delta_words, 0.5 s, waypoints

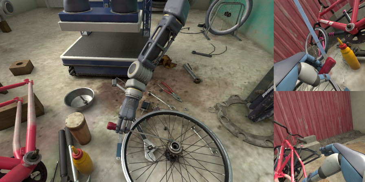R -644 186 571, 56 41 -72, -74 -15 -66, 81, tips 13 -10 103, 18 89 104, 3 90 105, -11 90 102. L -64 423 269, -30 90 -31, 5 34 94, 18, tips 14 -20 105, 17 -51 107, 4 -50 106, -11 -46 103. Camera 598, 0 67 74, 100 1 0

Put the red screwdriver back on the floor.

R right 0 L left 11 up 41 away 6 ccw 1 close 14t499477493i499516494m499506497r501503499
